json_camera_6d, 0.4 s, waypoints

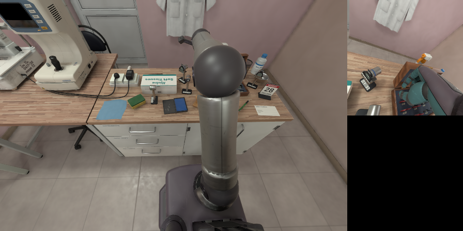R 152 -298 749, 0 52 86, 47 -76 45, 1, tips 15 35 125, 16 59 126, 6 44 74, -10 40 66, -21 39 60. Base. Head -3 54. Camera 606, 0 -58 -81
{"arm": {"position": [0.152, -0.298, 0.749], "rotation": [-0.884, -0.398, 0.245, 0.468, -0.758, 0.455], "gripper": 0.001, "thumb": [0.015, 0.035, 0.125], "index": [0.016, 0.059, 0.126], "middle": [0.006, 0.044, 0.074], "ring": [-0.010, 0.040, 0.066], "little": [-0.021, 0.039, 0.060]}, "base": [0.000, 0.000, 0.000], "head": [-0.052, 0.950]}

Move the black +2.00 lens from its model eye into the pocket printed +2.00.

{"arm": {"position": [0.085, -0.338, 0.758], "rotation": [-0.678, -0.607, 0.414, 0.733, -0.595, 0.328], "gripper": 0.001, "thumb": [0.015, 0.035, 0.125], "index": [0.016, 0.059, 0.126], "middle": [0.006, 0.043, 0.074], "ring": [-0.010, 0.040, 0.066], "little": [-0.021, 0.040, 0.060]}, "base": [0.000, 0.000, 0.000], "head": [-0.052, 0.949]}
